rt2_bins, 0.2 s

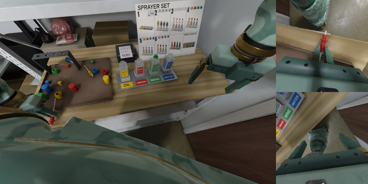R 397 -156 202, -1 0 -100, 0 -100 0, 110. L 146 445 31, -1 -28 -96, -44 86 -25, 13. Base. Head 18 60. Camera 153 21 459, 48 15 -87, 31 -95 0

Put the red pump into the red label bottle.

0 128 128 128 128 128 128 0 141 127 149 131 134 146 255 128 128 128 128 128
